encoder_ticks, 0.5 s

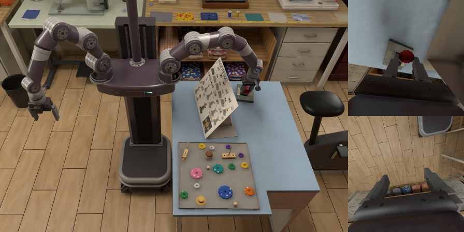R joints 43 16 20 106 0 38 -43, 322 -432 248, 0 0 -100, 0 100 0, 94. L joints 93 48 20 72 -18 42 104, -11 663 131, -20 -2 -98, 6 -100 1, 38. Torso joints 800. Base. Camera 1305 183 1374, -66 2 -75, 1 100 1
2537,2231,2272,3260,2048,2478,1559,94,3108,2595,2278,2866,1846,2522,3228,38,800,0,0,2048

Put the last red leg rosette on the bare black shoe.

2536,2231,2272,3259,2048,2478,1560,94,3196,2651,2247,2797,1841,2546,3150,28,800,0,0,2048
